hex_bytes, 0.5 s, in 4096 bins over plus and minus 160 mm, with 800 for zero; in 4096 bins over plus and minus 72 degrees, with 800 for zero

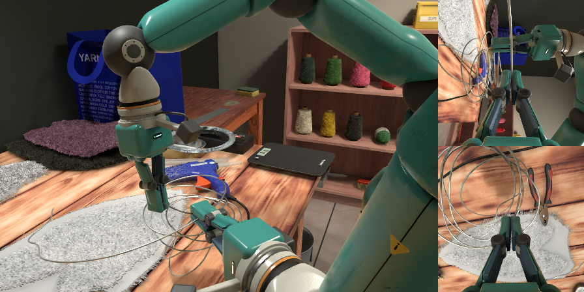R -105 295 505, 11 99 -11, -55 -3 -83, 0. L -27 264 417, -53 0 85, 0 -100 0, 0. Camera 446, -1 37 93, 100 2 0

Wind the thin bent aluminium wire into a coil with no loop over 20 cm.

9977867F57FB81B4E4FEF800800800800800800FFF
